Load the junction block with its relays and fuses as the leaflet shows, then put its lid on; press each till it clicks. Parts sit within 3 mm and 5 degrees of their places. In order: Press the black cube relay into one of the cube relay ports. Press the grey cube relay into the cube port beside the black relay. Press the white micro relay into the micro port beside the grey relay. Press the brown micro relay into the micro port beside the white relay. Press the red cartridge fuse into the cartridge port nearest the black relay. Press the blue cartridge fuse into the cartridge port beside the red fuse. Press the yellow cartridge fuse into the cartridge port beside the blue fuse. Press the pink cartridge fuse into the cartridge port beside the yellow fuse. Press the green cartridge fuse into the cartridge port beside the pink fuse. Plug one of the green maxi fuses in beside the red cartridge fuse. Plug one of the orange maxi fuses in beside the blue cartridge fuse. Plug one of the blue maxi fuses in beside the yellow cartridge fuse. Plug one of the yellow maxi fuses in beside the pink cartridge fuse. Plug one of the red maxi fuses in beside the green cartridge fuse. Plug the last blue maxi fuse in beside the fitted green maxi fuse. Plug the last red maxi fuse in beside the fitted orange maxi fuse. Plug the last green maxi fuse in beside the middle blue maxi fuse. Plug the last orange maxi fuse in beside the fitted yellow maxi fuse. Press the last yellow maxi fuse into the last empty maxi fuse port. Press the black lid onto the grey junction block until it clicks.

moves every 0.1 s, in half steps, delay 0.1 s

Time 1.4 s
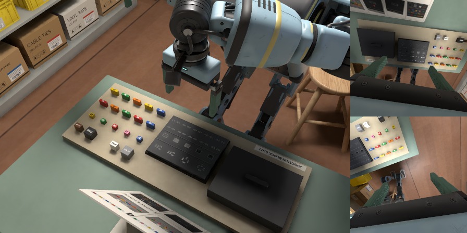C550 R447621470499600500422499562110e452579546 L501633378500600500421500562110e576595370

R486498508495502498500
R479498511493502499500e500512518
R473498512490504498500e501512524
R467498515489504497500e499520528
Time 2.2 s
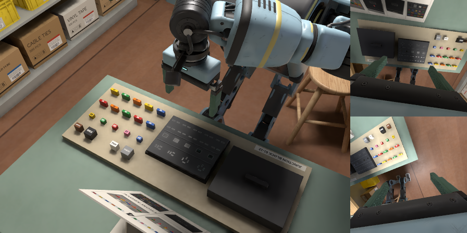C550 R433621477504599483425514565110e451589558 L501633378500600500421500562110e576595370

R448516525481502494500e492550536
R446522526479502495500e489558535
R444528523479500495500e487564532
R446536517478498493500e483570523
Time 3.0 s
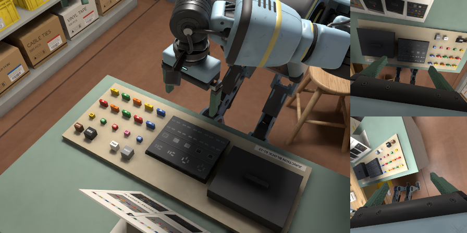C550 R411637483515588454426541553110e443619567 L501633378500600500421500562110e576595370

R468564465482486496500e471572479
R475562452484482500500
R481562438485478501500e467564454 Le498500501
R488560427488476502500e466560444
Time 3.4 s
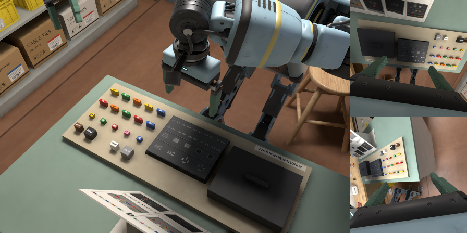C550 R405651473524581446420548537110e436634560 L501633378500600500421500562110e576595370

R497552413489472506500e463546431
R505550407491470509500e467538425
R514542402493466513500e470530418
R522540400495462516500e471516411
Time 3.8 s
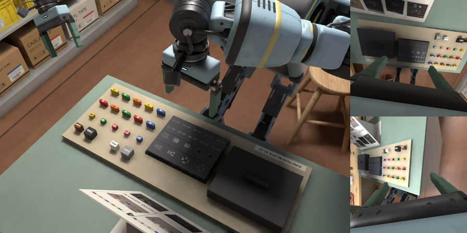C550 R405661456531579447413546517110e430642548 L501633378500600500421500562110e576595370

R527534397497456520500e474504405
R532526402501452522500e480492402
R535520409501452524500e485486399
R536514418503452528500e492480404
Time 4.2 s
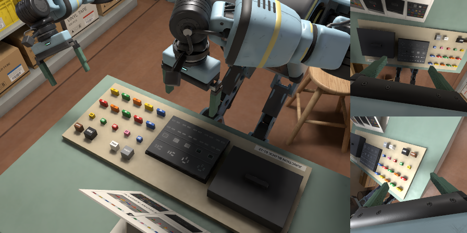C550 R412668432536584460407530480110e424642521 L501633377500600500421500562110e576595371

R535508425506450528500e499474405
R532502433508452528500e505468411
R528498442508456528500e509464418
R524494451508458528500e512460424
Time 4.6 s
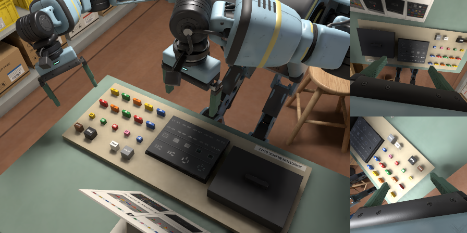C550 R419669417529593477416513448110e425635501 L501633377500600500421500562110e576595371

R520488457509460525500e516462432
R517486464510464524500e519460438
R514484467510468524500e520460444
R510484472509472522500e520466457
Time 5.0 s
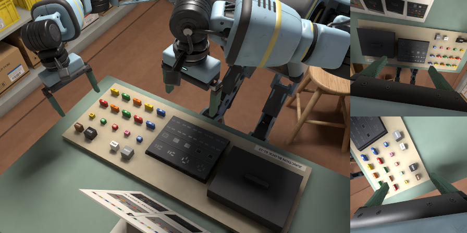C550 R423666408516598491432504427110e429627488 L501633377500600500421500562110e576595371

R508482477508476519500e519468463
R507480483507480517500e516472471
R504486486506484515500e515480476
R502490490506488511500e512486480
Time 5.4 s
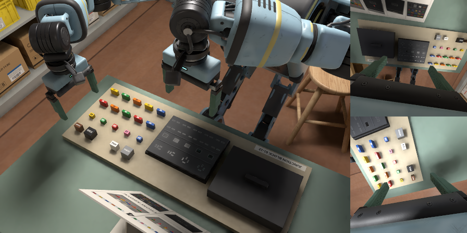C550 R425662404504600498444500417110e433621480 L501633378500600500421500562110e576595371

R501492493504492507500e510484488
R502494495502496504500e506490494
hold
hold
